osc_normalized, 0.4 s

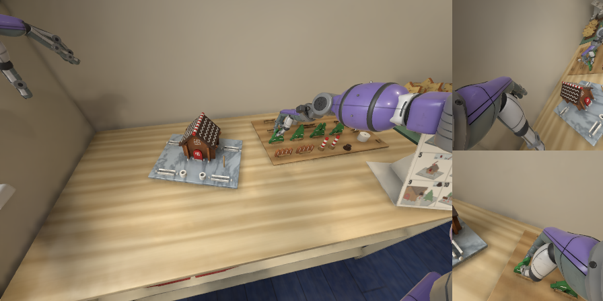R 563 -460 70, 8 33 -94, 97 -24 -1, 2, tips 15 34 123, 16 59 124, 6 44 73, -10 40 65. L 650 151 374, 17 -20 -97, -63 74 -26, 96, tips 15 12 123, 21 -106 124, 4 -106 125, -13 -107 122. Base. Camera 161 -34 512, 64 -30 -71, -43 -91 0

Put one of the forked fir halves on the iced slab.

[0.000, 0.000, 0.012, 0.000, 0.000, 0.000, 1.00, -0.002, 0.008, 0.001, 0.002, -0.010, -0.001, 0.000, 0.000, -0.015, 0.000, 0.000, -0.016, 0.000, 0.000, 0.000, 0.000, 0.000, 0.000, -1.00, 0.000, 0.000, 0.000, 0.000, 0.000, 0.000, 0.000, 0.000, 0.000, 0.000, 0.000, 0.000, 0.000, 0.000, 0.000]
